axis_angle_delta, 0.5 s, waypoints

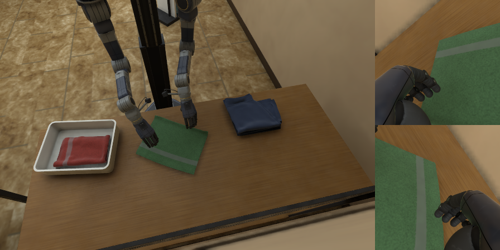R 518 -94 109, 1 0 -100, 85 53 1, 69, tips 15 5 124, 21 89 126, 4 89 125, -13 89 122, -27 91 109. L 455 114 110, 1 0 -100, -100 -7 -1, 69, tips 15 -5 124, 21 -89 125, 4 -89 125, -12 -89 122, -27 -91 109. Base. Camera 1041 16 1079, -50 9 -86, 20 98 -1

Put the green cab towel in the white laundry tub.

right position: 3.3 -0.4 -0.1; rotation: -0.01 0.03 1.00 13.8; gripper: 7.0; thumb: 0.0 0.0 0.0; middle: 0.0 -0.1 0.0; ring: 0.0 -0.1 0.0; little: 0.0 0.0 0.0
left position: -0.4 -3.2 -0.1; rotation: -0.02 0.10 0.99 7.7; gripper: 6.9; thumb: 0.0 0.0 0.0; index: 0.0 0.0 0.1; middle: 0.0 0.1 0.0; little: 0.0 0.0 0.0
base: 0.0 0.0 0.0
